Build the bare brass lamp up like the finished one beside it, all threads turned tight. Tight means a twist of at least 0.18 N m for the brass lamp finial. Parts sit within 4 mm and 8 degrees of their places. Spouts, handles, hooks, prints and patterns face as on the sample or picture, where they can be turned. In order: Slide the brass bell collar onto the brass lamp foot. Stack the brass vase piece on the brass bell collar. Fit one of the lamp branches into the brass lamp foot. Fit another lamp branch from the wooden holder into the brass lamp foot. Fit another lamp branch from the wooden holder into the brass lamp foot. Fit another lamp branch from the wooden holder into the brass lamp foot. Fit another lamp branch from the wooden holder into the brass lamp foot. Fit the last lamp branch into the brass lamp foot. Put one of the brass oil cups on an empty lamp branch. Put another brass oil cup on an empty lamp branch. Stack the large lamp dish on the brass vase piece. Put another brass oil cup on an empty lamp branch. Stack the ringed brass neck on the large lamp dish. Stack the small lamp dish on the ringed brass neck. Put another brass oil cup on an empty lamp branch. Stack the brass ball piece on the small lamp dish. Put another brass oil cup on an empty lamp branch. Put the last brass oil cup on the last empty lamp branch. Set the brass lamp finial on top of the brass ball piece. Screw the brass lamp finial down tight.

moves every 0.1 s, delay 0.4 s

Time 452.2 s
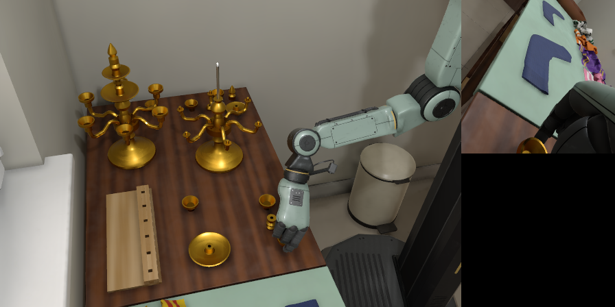C542 R539736438478598499496498400026t520523648i520586650m508552581r487549572e630661489

R474471534501517502500
R473473535502517501500
R473474537502516501500m500502499r500501499
R473475538502515501500
R473476539501515500500
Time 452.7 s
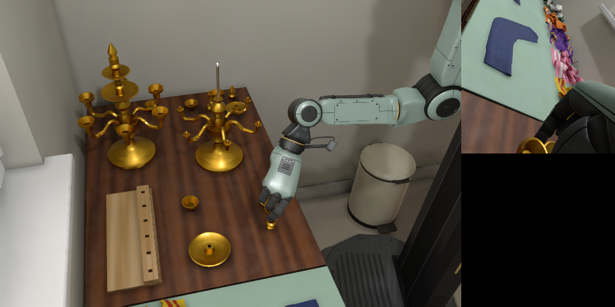C542 R528718452475597505470497405026t520523649i520585650m508552577r487550568e632661489

R473476540501514499500
R474477541501513498500
R476479540501511497500
R479482537501510496500
R484487531500508497500
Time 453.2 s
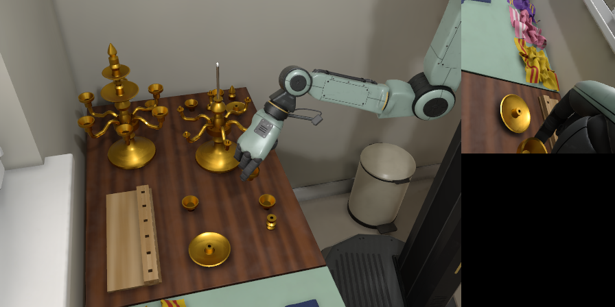C542 R512704473477596514443498418027t520523649i520585650m508554576r487551567e622660490

R489494523500505498500
R493498515500503498500
R496499507
R498500503
R500500500501500500500
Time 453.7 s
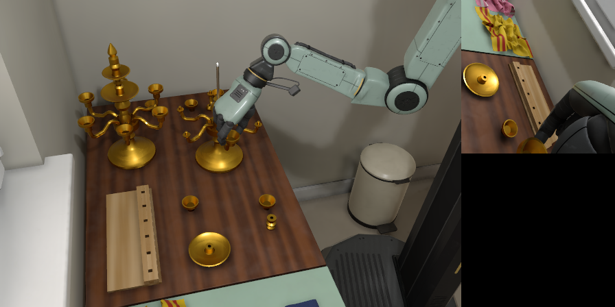C542 R501695493486597517429502430027t520523649i520585650m508554576r487551567e609658493

hold
hold
hold
R501502500501500501500
R502504500502500503500
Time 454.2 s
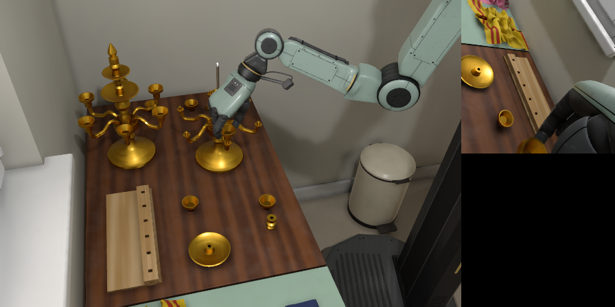C542 R499695496487598518428503431027t520523649i520585650m508554576r487551567e607657494

R502504499
R501502500
R500503500
R499504500
R500505500
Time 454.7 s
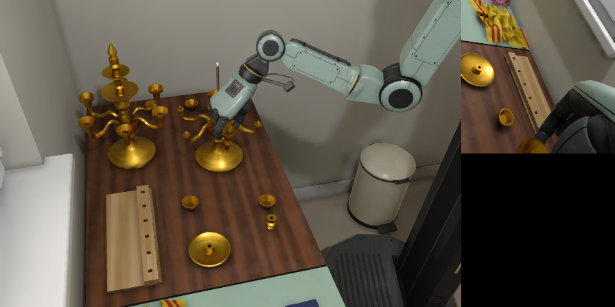C542 R500697496485597520428503431027t520523649i520585650m508554576r487551567e609658493

R500505500
R501504500
R500502500
R500501501
hold
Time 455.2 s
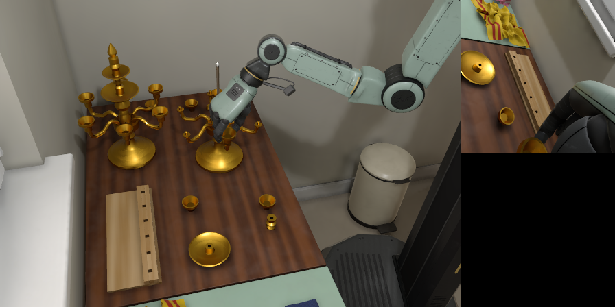C542 R500699496485597520427503431027t520523649i520585650m508554576r487551567e610658493

R500500500
hold
Rt500506499i500494499
Rt500502500i500498500
R500500500500499500500t500499500i500501500
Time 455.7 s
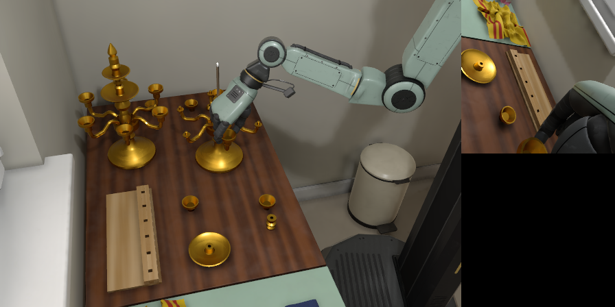C542 R500700496485597520427503431027t520523649i520585650m508554576r487551567e610658493

R500499500
R501498500500501500500t500499500i500501500
R501497499t500499500
R502496497t500497500i500503500
R506496491499501500500t500494500i500507500m500499504r500499504
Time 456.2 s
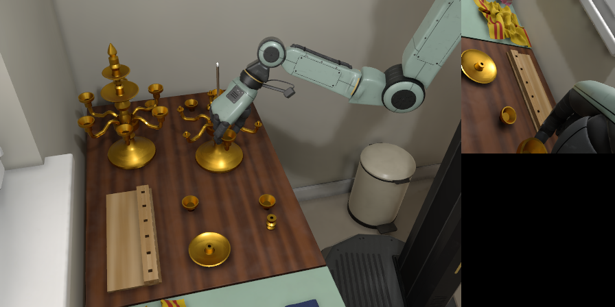C542 R500700496485597520428503431030t519522649i520587650m508554576r487551567e610658493

R509500484498504500500t500493500i500509500m500498508r500498506
R506509475498506499500t500496500i500507500m500498509r500499507
R500516469498508500500m500499508r500499507
R486522467497509500500m500500506r500499506
R472526469497509500500r500499505
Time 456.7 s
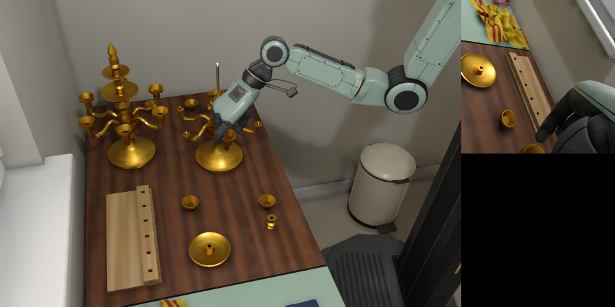C542 R502699492485597519425502433038t519516649i520594650m508553580r487550570e613659492

R463527476498507501500
R460527482499505501500
R462527487500504501500
R465528491500504502500
R471530494
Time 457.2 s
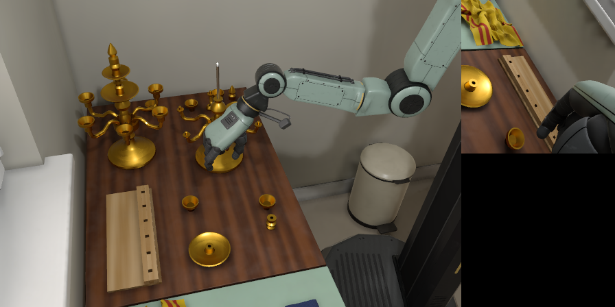C542 R493711476489598517416500446041t519515649i520597650m508552589r487549579e608658489

R478531497500501502500
R485529499500501501500
R492524500
R497517500
R499509501
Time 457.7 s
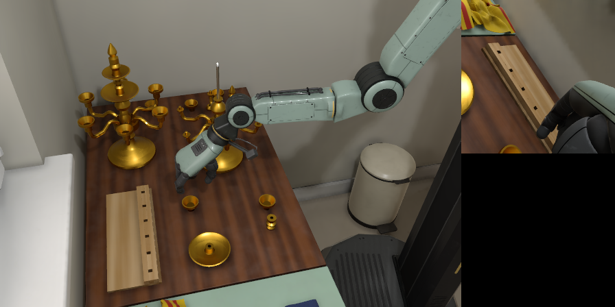C542 R475728470489598518413499451041t519515649i520597650m508552589r487549580e589651486

R499503501
hold
hold
hold
R500504500
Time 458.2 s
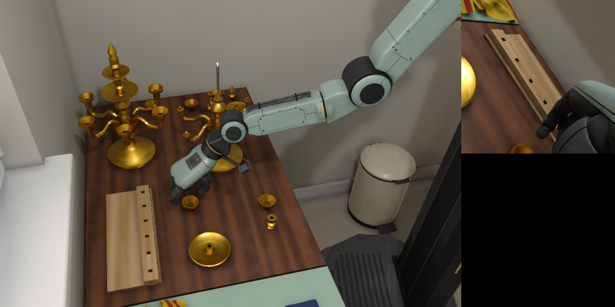C542 R473736470489598517413499451041t519515649i520597650m508552589r487549580e583648485

R500509500500501501500
R500511500
R500511500
R500508500
R500504500
hold
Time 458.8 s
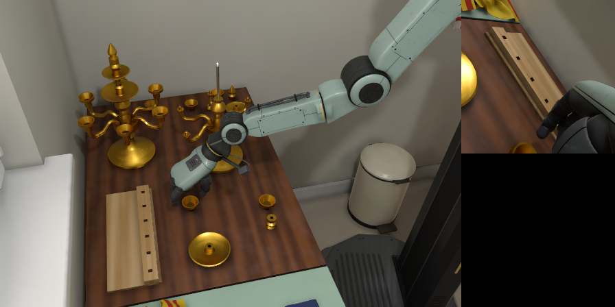C542 R473739470489598518412498452041t519515649i520597650m508552589r487549580e582648485

R500500500
hold
hold
Rt500502500i500498500
Rt500505500i500495500
R500500500
